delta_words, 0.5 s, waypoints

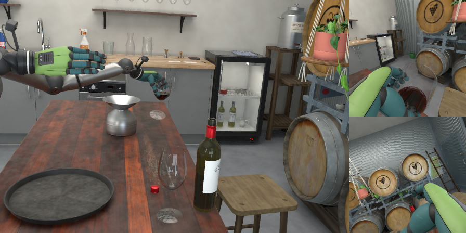R -241 157 981, 58 32 75, 80 -39 -46, 96, tips 15 -12 123, 21 106 124, 4 106 125, -13 107 122, -28 104 102. L -41 379 1695, 63 77 -7, -38 24 -89, 79, tips 15 1 125, 21 -93 125, 4 -93 125, -13 -88 122, -27 -90 109. Camera 1425, 2 29 96, 100 -6 0

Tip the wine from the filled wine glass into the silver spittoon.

R right 0 L left 77 up 21 away 98 tipaway 8 ccw 2 tipleft 3 close 15t501473500i500514501m501509500r500502500l500500500
